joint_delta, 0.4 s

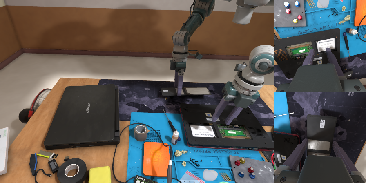R joints -38 15 -9 111 15 -66 53, 108 -173 49, 7 16 -99, -66 -74 -16, 72. L joints 24 35 -72 110 37 -75 111, 210 84 112, 1 -16 -99, 68 -72 13, 34. Torso joints 699. Camera 702 230 524, -53 -62 -58, -77 64 2

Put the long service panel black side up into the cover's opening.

R514560525491765586390490 L510615521514677698305546
